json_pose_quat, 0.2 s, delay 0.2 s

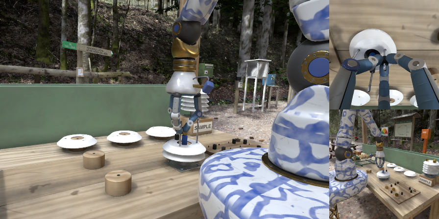R 371 37 119, 0 0 -100, 50 87 0, 7, tips 0 -11 146, 11 6 146, -9 5 146. Camera -109 438 266, 80 -57 -16, -58 -82 4
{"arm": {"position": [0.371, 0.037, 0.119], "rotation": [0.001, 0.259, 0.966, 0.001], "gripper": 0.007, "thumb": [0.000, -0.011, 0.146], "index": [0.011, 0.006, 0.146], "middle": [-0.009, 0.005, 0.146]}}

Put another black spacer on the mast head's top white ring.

{"arm": {"position": [0.370, 0.037, 0.083], "rotation": [0.002, 0.259, 0.966, 0.001], "gripper": 0.000, "thumb": [0.001, 0.000, 0.140], "index": [-0.005, -0.004, 0.135], "middle": [0.005, 0.000, 0.138]}}
